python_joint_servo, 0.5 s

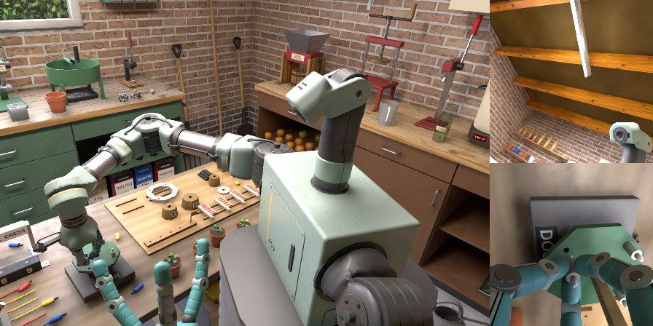R joints 93 46 -103 95 -129 104 -71, 519 -316 119, -1 -18 -98, -4 -98 18, 6, tips 0 -11 146, 10 6 146, -10 5 146. L joints 15 22 -10 135 -30 34 -89, 340 116 475, 5 -56 82, -6 82 57, 142, tips 0 82 147, 71 -41 147, -71 -41 147. Torso joints 401. Base. Camera 340 469 813, -27 -84 -48, -96 28 5
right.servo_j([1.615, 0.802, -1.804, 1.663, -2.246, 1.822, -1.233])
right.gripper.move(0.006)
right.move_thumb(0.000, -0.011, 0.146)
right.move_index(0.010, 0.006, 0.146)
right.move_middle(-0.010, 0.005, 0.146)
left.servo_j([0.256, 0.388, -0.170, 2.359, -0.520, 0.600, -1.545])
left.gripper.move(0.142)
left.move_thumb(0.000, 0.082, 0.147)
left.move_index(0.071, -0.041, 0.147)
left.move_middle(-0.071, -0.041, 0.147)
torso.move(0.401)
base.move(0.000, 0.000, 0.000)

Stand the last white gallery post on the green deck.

right.servo_j([1.606, 0.798, -1.804, 1.637, -2.226, 1.821, -1.258])
right.gripper.move(0.000)
right.move_thumb(0.000, 0.002, 0.139)
right.move_index(-0.008, -0.004, 0.135)
right.move_middle(0.007, -0.004, 0.135)
left.servo_j([0.257, 0.388, -0.170, 2.358, -0.520, 0.601, -1.546])
